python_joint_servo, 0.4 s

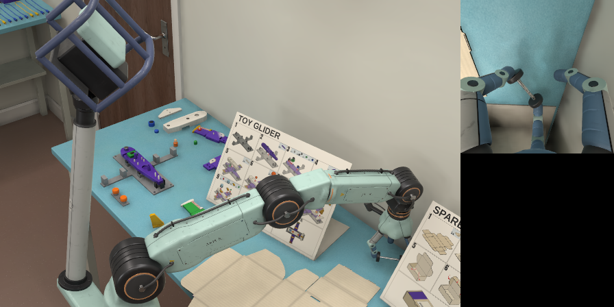R joints 20 55 35 9 76 -1, 647 -211 44, 8 6 -100, 93 -35 5, 73, tips 0 -47 147, 33 19 146, -41 25 147. Torso joints 157. Base. Camera -506 -995 1300, 49 66 -57, 80 -60 0
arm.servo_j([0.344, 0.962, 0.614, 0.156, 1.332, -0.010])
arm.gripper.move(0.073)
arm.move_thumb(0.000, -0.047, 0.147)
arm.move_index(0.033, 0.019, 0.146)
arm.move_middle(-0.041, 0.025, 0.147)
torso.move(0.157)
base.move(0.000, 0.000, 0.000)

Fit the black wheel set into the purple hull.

arm.servo_j([0.332, 0.647, 1.083, 0.144, 1.182, -0.039])
arm.gripper.move(0.058)
arm.move_thumb(0.000, -0.040, 0.146)
arm.move_index(0.032, 0.018, 0.146)
arm.move_middle(-0.035, 0.016, 0.146)
